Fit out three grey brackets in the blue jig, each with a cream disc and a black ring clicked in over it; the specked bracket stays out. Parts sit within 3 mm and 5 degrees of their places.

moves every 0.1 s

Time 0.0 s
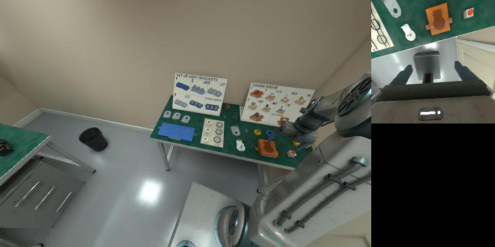C550 R620630327500600500592500461110e567524275

hold
R499502503500504500500
R497505508500510500464
R495509515500518500500
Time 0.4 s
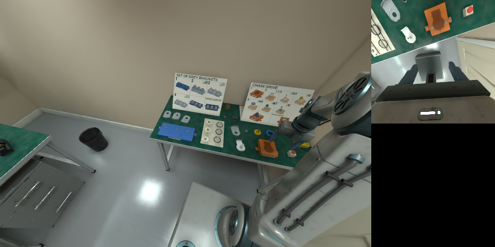C550 R619631329500600500588500452074e567524276

R494513522500527500500
R492515526500532500500
R492516526500533500500
R492516526500533500500
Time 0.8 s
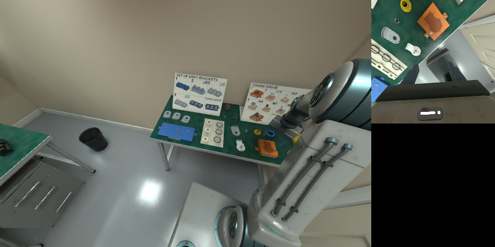C550 R616637340500600500557500418074e567528286

R492516526500533500500
R492516527500533500500
R491516526500533500500
R492516526501533500500
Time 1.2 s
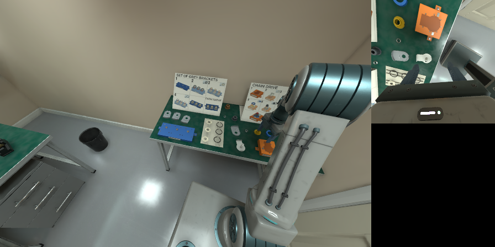C550 R612644351500600499511499401074e565534297

R492516526501533500500
R492516526500533500500
R492516526500533500500
R492515526500533499500
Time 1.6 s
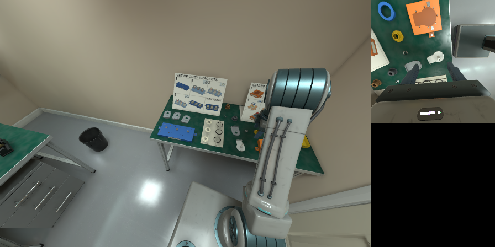C550 R609651362500600500462500407074e562541308

R492515526500533499500
R491516527500532500500
R492517526500532500500
R493517526501533500500
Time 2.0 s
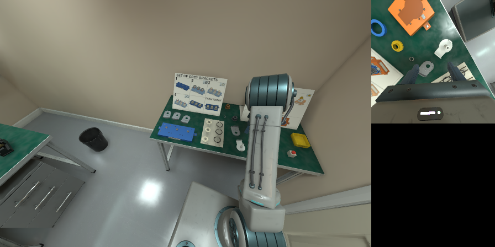C550 R605658374500600499423499436074e557550318

R492518526501533500500
R492521526500533500500
R492524526500533500500
R493529524500530499500
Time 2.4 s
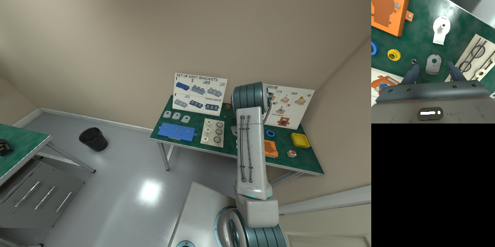C550 R602667385500600500402500479074e553562328

R494535520500526499500
R496533514500518500500
R498524506501508500500
R500513500
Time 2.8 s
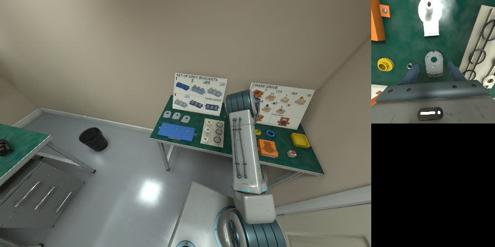C550 R601679390500600499400500501074e552574334

R500507499
hold
R500501500
hold
hold
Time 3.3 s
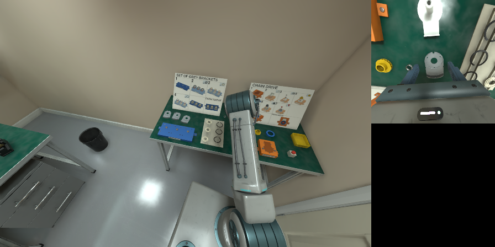C550 R601681390500600500400500500074e552575334

hold
R499507501500501500500
R498515502
R498521502500501500500
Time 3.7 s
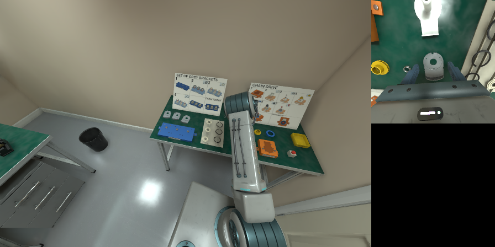C550 R600685390500600500400500501074e552577335

R498520501500501500500
R498514501
R499508500
hold
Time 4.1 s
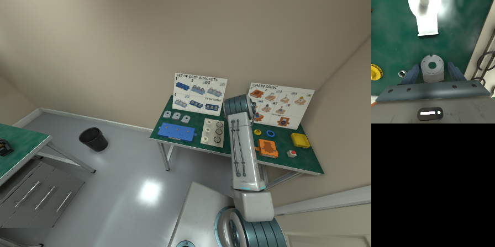C550 R599690391500600500400500502074e553581337

hold
hold
R500500500500500500480
hold
hold
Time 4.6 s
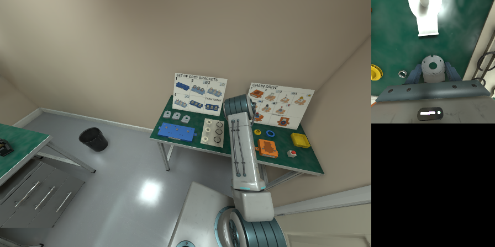C550 R600690391500600500400500502061e553581337

hold
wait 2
R500489500
R499477500500499500500
R494465500500494500500
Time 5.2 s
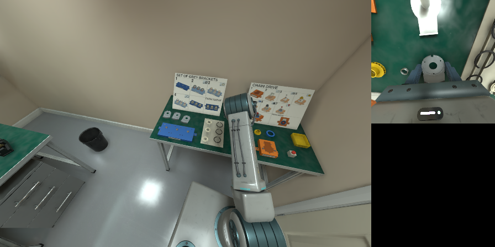C550 R599686391500600500400500502060e552578336

R486462499500486500500
R477471498500477500500e485476488
R470484497499470500500
R467494497499467500500
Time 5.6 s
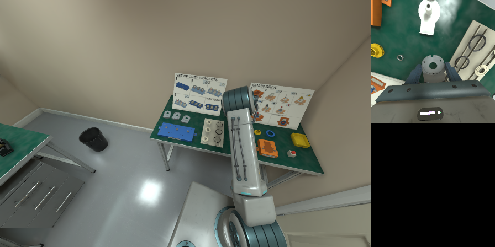C550 R590674390500600500404500471060e546568331

R466497497500466501500
R467499497500467501500
R467499497500467500500
R467500497500467500500
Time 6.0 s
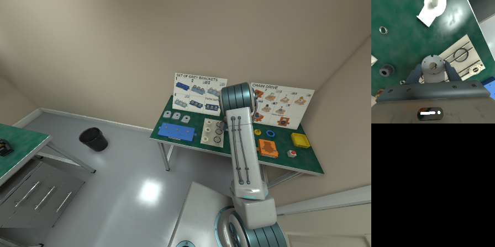C550 R576673389500600500430500428060e542562327

R466500496500466500500
R466500497500466501500
R466499497500467501500
R467499497500467500500
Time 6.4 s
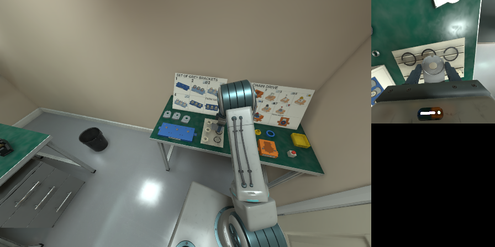C550 R562673388500600500474500404060e539558324

R466500496500466500500
R466500497500466500500
R467500497500467501500
R467500497500467501500
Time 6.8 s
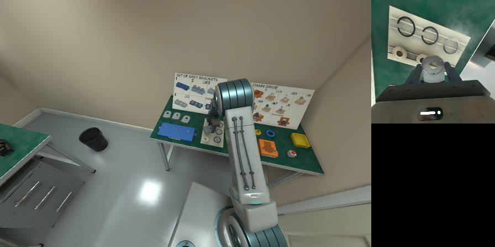C550 R547673386500600500524500403060e536556322

R467499497500467500500
R468499497500468500500
R471500497500471501500
R479500498500479501500
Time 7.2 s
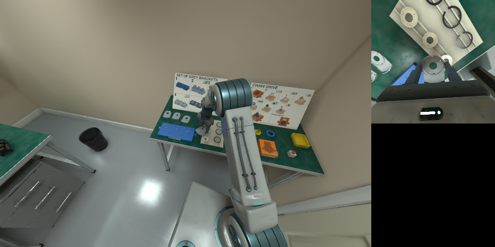C550 R534673385500600500565500424060e534555321

R487500499500487500500
R493500499500493500500
hold
hold
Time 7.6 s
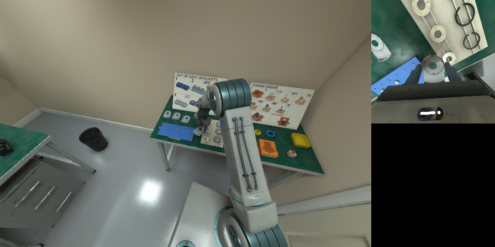C550 R530673385500600500575500434060e534555321

hold
B501500501
B505500508
B512500522
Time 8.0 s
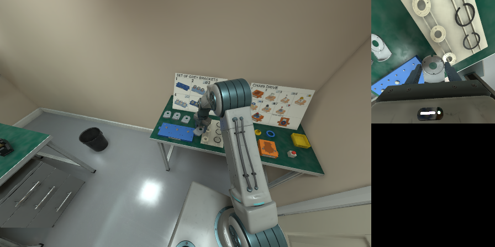C550 R530673385500600500575500433060e534555321

B521501539
R499500500 B530501553
R498500500 B536502562
B540503569
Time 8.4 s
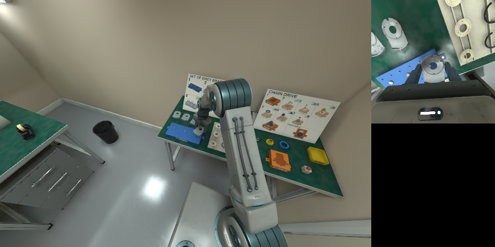C550 R530673385500600500575500433060e533555321

B542503574
B543503572
B540503567
B535502560
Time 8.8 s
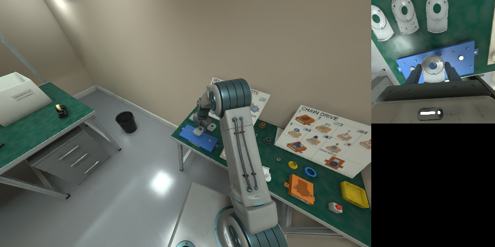C550 R529673385500600499575500433060e532555322

B529502549
B522501536
R501500500 B513501521
R502499500
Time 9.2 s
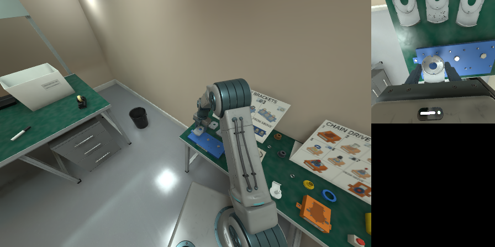C550 R530673384500600499575500433060e533555320

R502499499
hold
R500500500
hold
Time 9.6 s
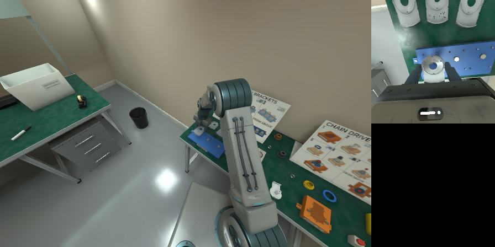C550 R530673385500600500575500433060e534555321

hold
R498506499 B500500500
R495511498500499500500
R494512498
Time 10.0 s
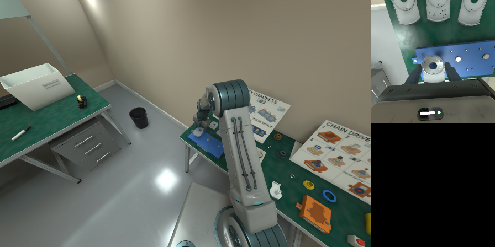C550 R529676384500600499575500434060e533556322

R495509499
R497506499
R499504500
hold
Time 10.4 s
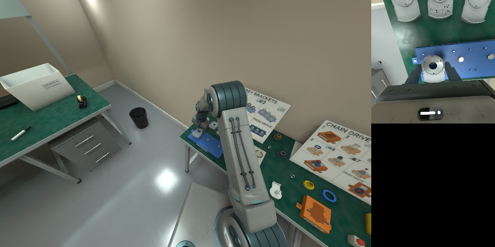C550 R528679384500600499575500434060e532558323

R500500500
hold
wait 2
R499506500500499500500
R498512501
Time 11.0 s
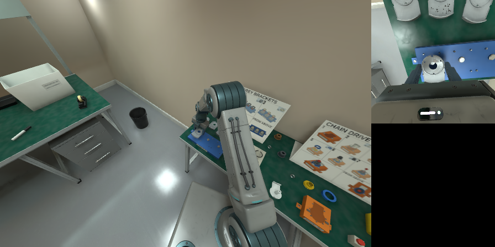C550 R527680384500600499576500435060e532558323

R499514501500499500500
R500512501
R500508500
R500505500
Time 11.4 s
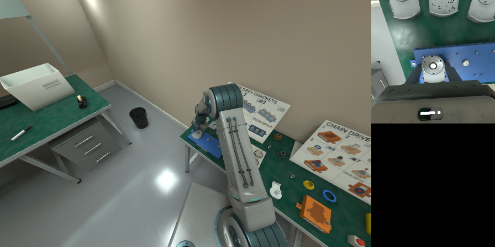C550 R527685384500600499576500435060e532562325

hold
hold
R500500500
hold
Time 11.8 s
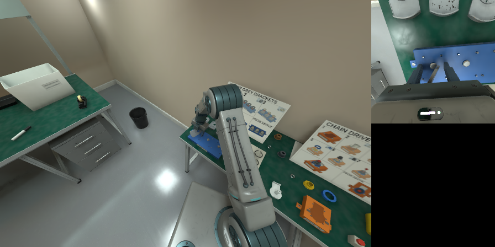C550 R527685385500600500576500435054e532562326

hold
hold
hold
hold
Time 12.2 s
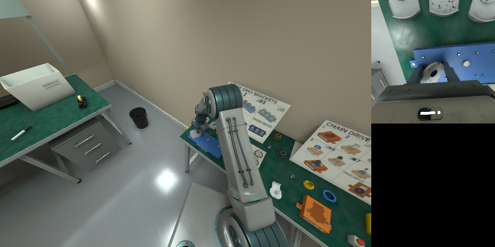C550 R527685385500600499576500435054e532562326

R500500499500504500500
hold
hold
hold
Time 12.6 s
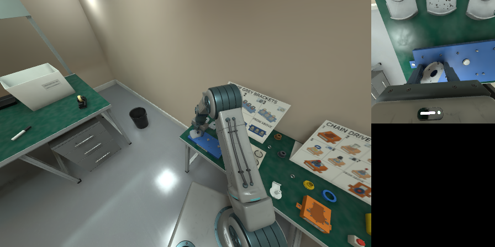C550 R527685384500600499574500432054e531562325

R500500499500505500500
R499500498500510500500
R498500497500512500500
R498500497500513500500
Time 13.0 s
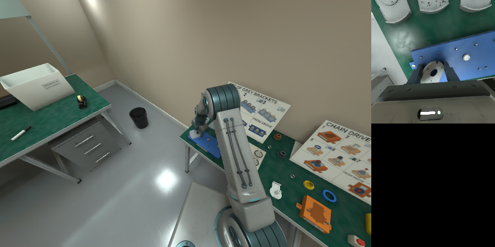C550 R527685384500600500563500423054e530562325

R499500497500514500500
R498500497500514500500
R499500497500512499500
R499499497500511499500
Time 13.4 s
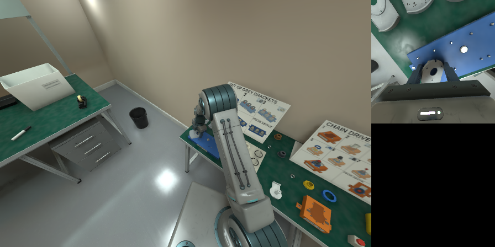C550 R526685382500600500549500413054e527562324

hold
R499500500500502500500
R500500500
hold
